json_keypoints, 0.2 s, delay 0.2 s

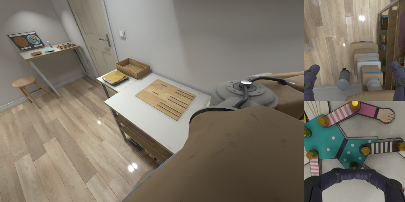R -48 -635 31, 1 0 -100, -46 89 -1, 0, tips 0 -6 128, 0 4 129. L 383 143 411, 0 0 -100, 0 -100 0, 126, tips 0 75 146, 0 -74 147. Base. Head -50 45. Camera 69 -65 583, 45 -54 -71, -77 -64 0
{"right": {"points": [-48.8, -634.9, 150.7, -43.5, -644.2, 30.8, -52.7, -626.4, 30.7], "thumb": [0.0, -5.9, 127.9], "index": [0.0, 4.2, 128.5]}, "left": {"points": [383.3, 142.6, 530.7, 383.1, 69.8, 410.5, 383.1, 215.9, 410.8], "thumb": [0.0, 74.6, 146.0], "index": [0.0, -74.0, 146.6]}, "base": [0.0, 0.0, 0.000], "head": [-0.874, 0.785]}

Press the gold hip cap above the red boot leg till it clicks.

{"right": {"points": [-48.5, -634.4, 141.7, -43.2, -643.5, 21.8, -52.5, -625.4, 21.7], "thumb": [0.0, 8.6, 117.1], "index": [0.0, -17.9, 110.6]}, "left": {"points": [383.5, 143.1, 530.5, 383.2, 70.2, 410.4, 383.2, 216.3, 410.6]}, "base": [-0.1, 0.0, 0.000], "head": [-0.871, 0.785]}
